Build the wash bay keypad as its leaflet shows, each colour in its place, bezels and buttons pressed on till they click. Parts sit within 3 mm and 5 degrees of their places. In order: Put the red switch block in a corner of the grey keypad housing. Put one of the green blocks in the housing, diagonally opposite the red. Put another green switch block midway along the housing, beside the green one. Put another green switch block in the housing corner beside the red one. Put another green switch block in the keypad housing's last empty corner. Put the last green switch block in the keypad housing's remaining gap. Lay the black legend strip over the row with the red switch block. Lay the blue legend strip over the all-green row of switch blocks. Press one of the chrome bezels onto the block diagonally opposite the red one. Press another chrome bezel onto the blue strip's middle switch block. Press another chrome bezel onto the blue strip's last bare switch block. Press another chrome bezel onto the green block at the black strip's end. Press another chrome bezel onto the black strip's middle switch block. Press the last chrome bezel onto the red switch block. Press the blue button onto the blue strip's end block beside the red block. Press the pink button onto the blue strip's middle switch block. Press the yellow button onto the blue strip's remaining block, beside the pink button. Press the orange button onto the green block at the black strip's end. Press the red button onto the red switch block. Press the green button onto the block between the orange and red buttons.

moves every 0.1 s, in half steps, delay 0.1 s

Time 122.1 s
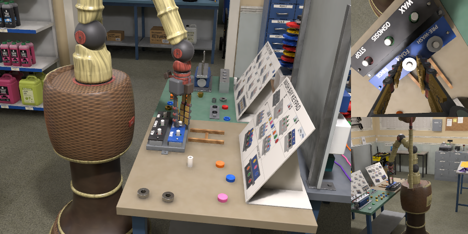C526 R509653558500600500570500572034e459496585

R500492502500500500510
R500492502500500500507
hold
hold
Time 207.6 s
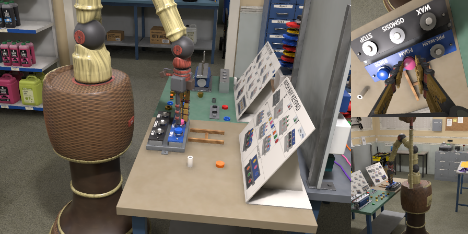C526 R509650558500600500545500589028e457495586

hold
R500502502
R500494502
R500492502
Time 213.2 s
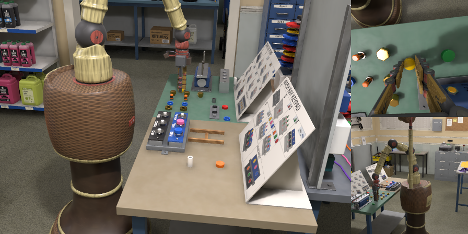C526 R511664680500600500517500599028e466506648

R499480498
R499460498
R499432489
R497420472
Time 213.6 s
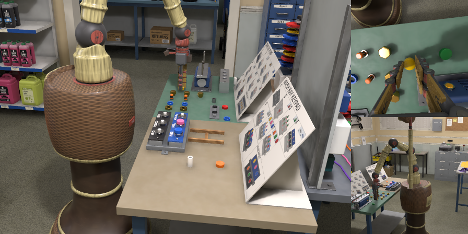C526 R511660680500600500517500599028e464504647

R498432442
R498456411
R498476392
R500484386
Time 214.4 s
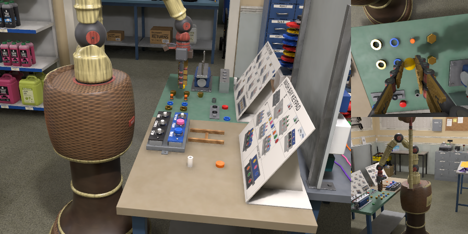C526 R511646645500600501517499599028e454491625

R498490386
R498490386
R498490386
R498488386
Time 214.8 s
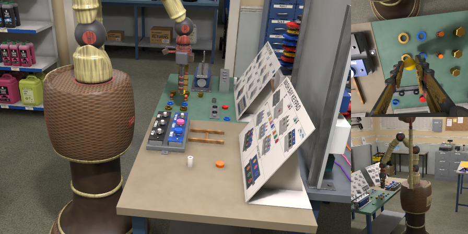C526 R511644622500600501517499599028e452489616

R496488386
R498488386
R498490386
R500490386
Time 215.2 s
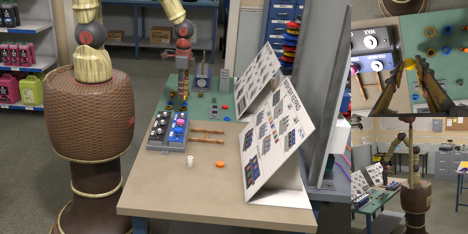C526 R511642600500600501517499599028e450488607

R498494392
R498502403
R496520435
R498532467
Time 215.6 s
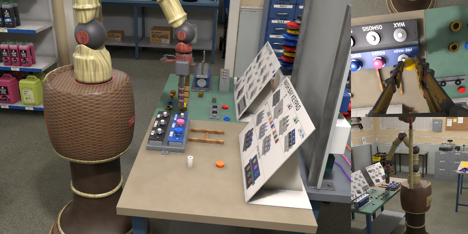C526 R511642579500600501517499599028e451489599

R498526491
R500508498
hold
hold
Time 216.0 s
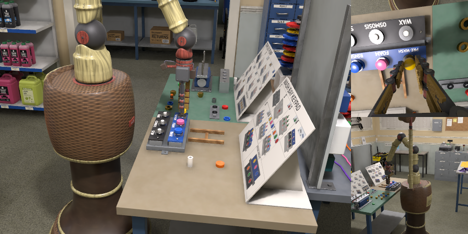C526 R511647577500600500517500599028e454491596

hold
hold
R499502498
R499506498
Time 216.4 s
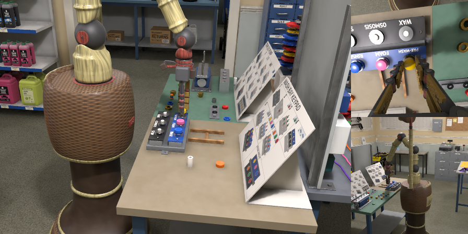C526 R511647577500600500517500599028e454491596

R498510500
R498512500
R498512500
R498512500
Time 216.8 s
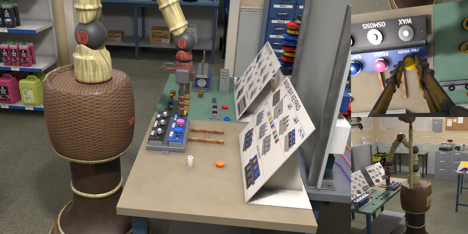C526 R511649577500600500517500599028e456492596

R498516500
R498518500
hold
hold
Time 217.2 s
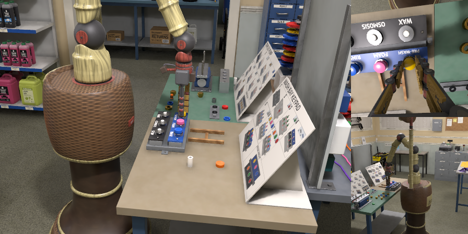C526 R511650577500600499517501599028e457493595

R500504500
R500494500
R500492500
hold
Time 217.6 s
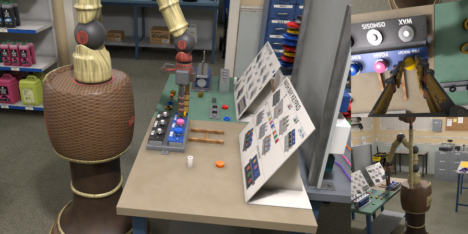C526 R511650577500600500517501599028e457493595

hold
R500492500500500498510
R500492500500500498508
hold
hold
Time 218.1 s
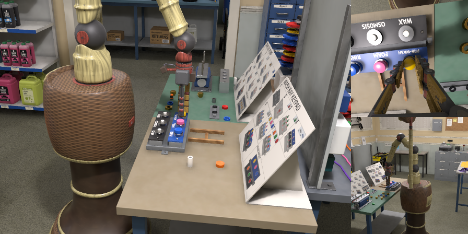C526 R511650577500600500517500599030e457493596

hold
hold
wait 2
R498478500
R499460496500500500505
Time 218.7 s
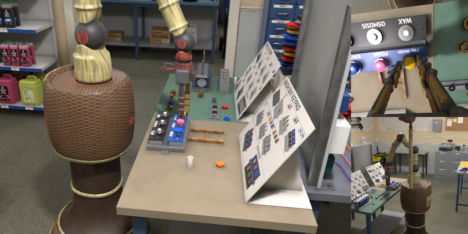C526 R511649577500600500517500599036e456493596

R511452474500510500500
R519462447502520500500
R534478420502532500500
R540498405500538500500
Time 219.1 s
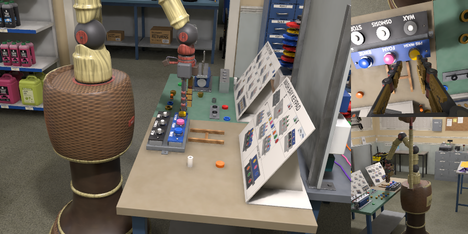C526 R513642572501600500523500597036e453490595

R544506398500540500500
R543508395498540500500
R543508395498540500500
R543512395498542500500
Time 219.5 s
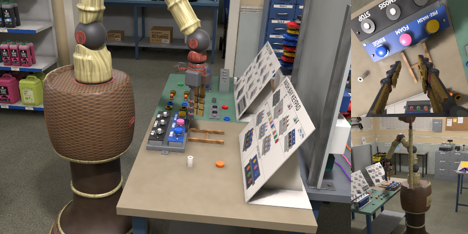C526 R522642553500600501548499588041e460495585

R544514400498542500500
R541516401498540500500
R543516403498540500500
R541518403498540500500
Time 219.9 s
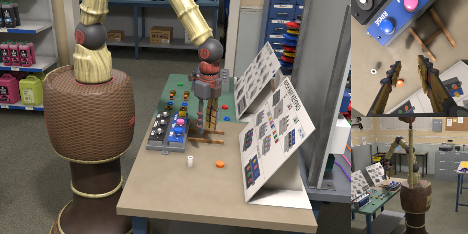C526 R532646530500600501573499568041e469503573

R542518405498540500500
R539518409496538499500
R533514428496530499500
R521510450498522500500
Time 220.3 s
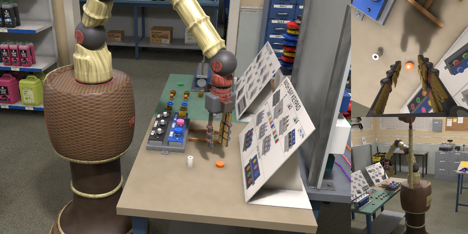C526 R540650513500600501587500549041e476513562

R510502476499512498500
hold
hold
hold
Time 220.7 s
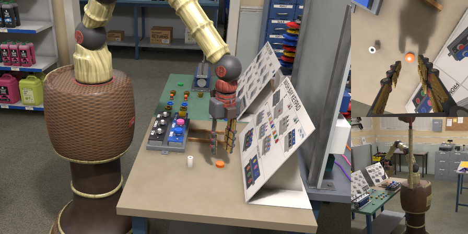C526 R543651506500600501592499539041e478517558

hold
hold
hold
R499496504
hold
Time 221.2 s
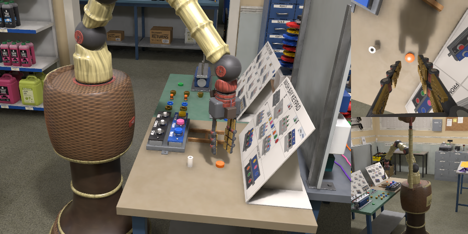C526 R543651506500600500592499539041e478517558

hold
hold
R500514502
R500532502
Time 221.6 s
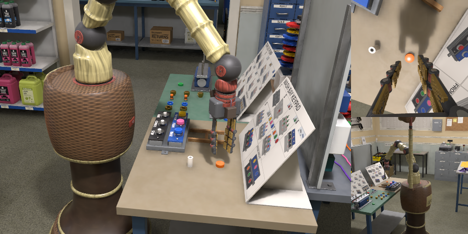C526 R543651506501600500592499540041e478517558

R499546504
R501544502
R501538502
R500530502500500500460
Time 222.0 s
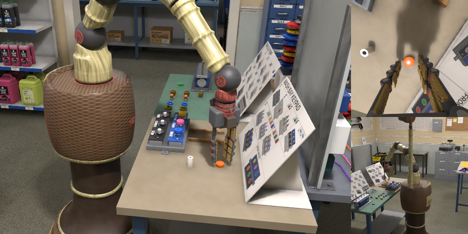C526 R543660506500600501592500540041e481522556

R500516502
hold
R500498502498500500500
hold
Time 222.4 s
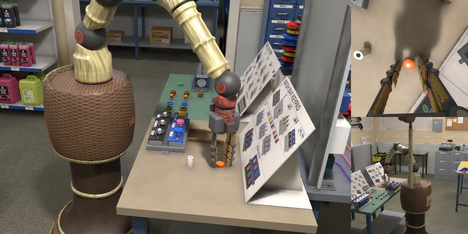C526 R543665506500600501592500539041e482525555

hold
hold
hold
hold
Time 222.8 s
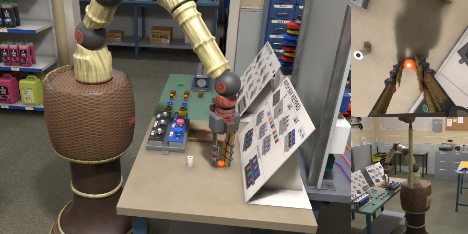C526 R543665506500600500592500540028e482525555

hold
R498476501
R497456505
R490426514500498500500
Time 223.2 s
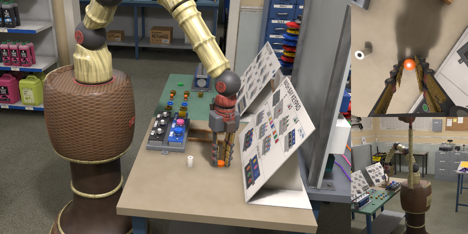C526 R543663506500600500592500540028e482524555

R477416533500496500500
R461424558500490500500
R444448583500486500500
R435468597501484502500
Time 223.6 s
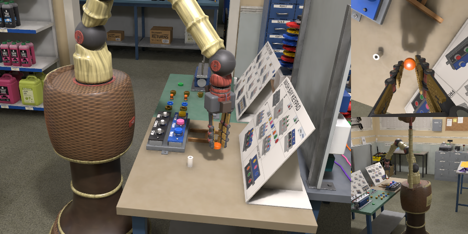C526 R538648514501600500590499544028e475512562

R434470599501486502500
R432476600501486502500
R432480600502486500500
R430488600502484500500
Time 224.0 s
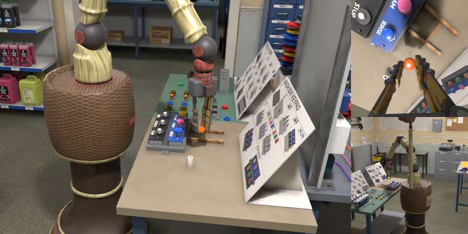C526 R525643533501600499585500552029e465500574

R430490600501484502500
R430494600501484502500
R432494600501484502500
R432496600502484500500
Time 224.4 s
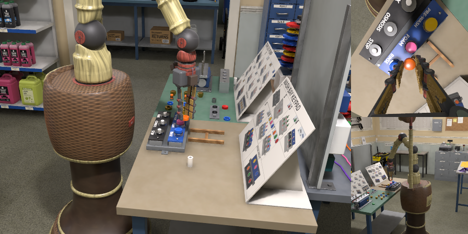C526 R511642553501600499579500562028e455492585

R432498598502484500500
R431500596504486501500
R437504587504486501500
R455518563502490500500
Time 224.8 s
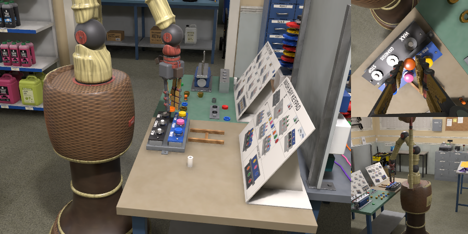C526 R498642572501600499572500569028e444487596

R475530535502494500500
R491524512
hold
hold
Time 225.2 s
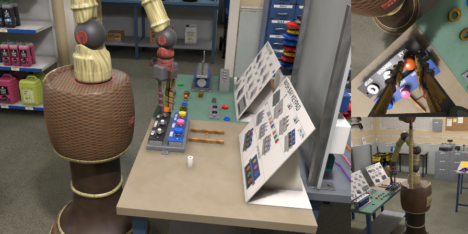C526 R493647579500600500569500572028e444488598

hold
hold
R498498500
hold
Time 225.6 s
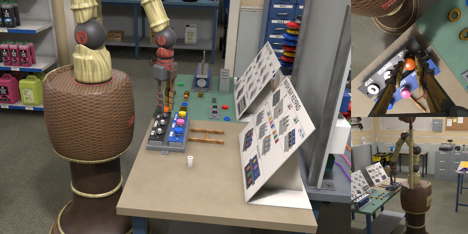C526 R493647579500600500569500572028e443488598

hold
hold
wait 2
R497498497
hold
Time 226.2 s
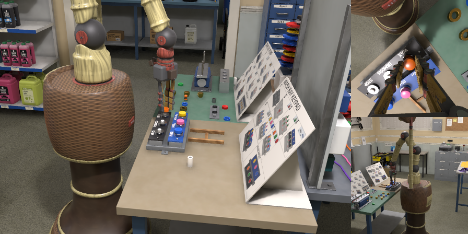C526 R493647579500600500569500572028e443488598

hold
hold
R498500501
R498504501
R498508500
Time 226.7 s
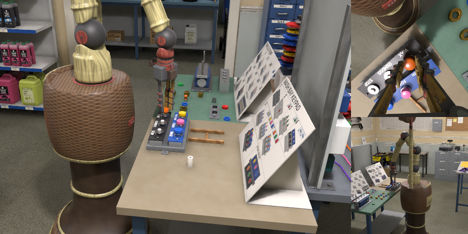C526 R493647579500600500569500572028e444488598

R498512500
R498512500
R498512500
R498510500
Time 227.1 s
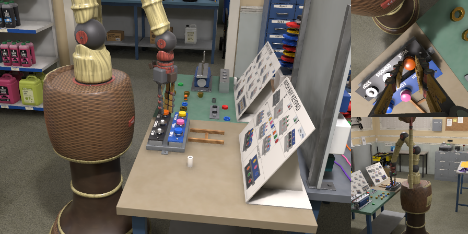C526 R493650579500600500569500572028e446489597

R498512501
R498514501
hold
hold
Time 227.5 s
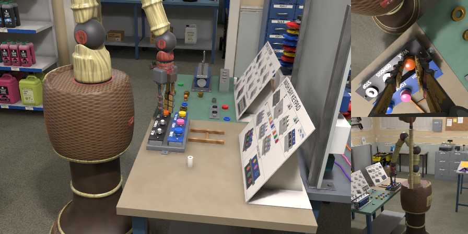C526 R493650579500600500569500572028e447490597

R498502501
R498494501
R498492501
hold
hold
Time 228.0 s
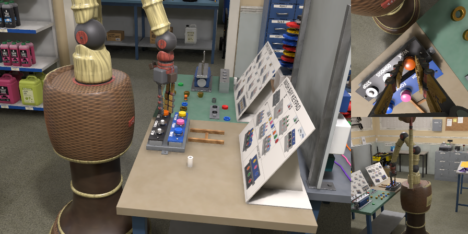C526 R493650579500600500569501572028e446490597

R498490501500500500510
R498490501500500500508
hold
R498490501502500499500
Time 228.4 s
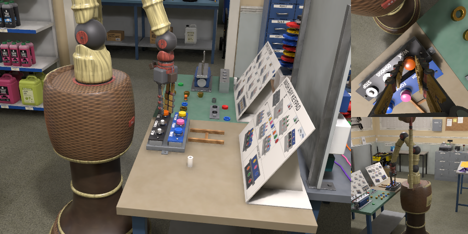C526 R493650579499600499569501572028e446489598

hold
R500492500
hold
hold
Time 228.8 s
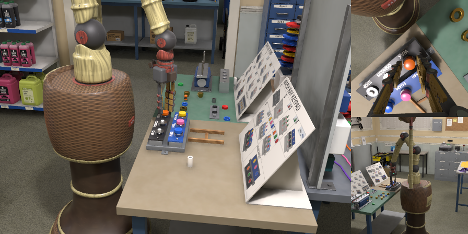C526 R493649579500600500569500572036e445489598

hold
hold
hold
R498478500
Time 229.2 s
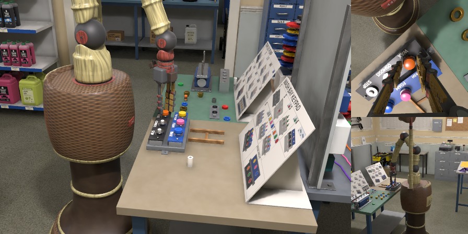C526 R493649579500600500569500572036e446489597

R503462503500498500505
R528454519500492500500
R552462540500484500500
R581478557500478500500
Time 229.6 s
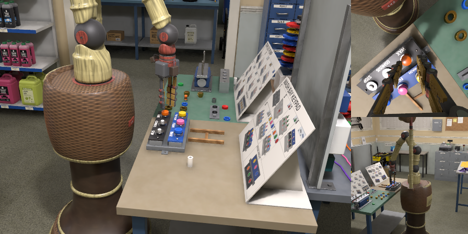C526 R496643581500600500567500575037e442487600

R593496566500474500500
R598508570502472500500
R598510570502472499500
R594510569502472499500
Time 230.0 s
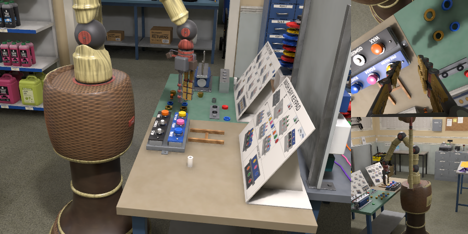C526 R515642595499600499552501585041e452489604

R594512571502472499500
R596514569502470499500
R596516569503470497500
R596518569503470497500
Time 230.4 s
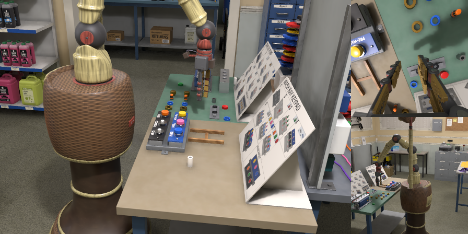C526 R534645609499600499534501594041e466495609

R594518569502472499500
R593518566500472498500
R587516563500474498500
R570514550503478497500
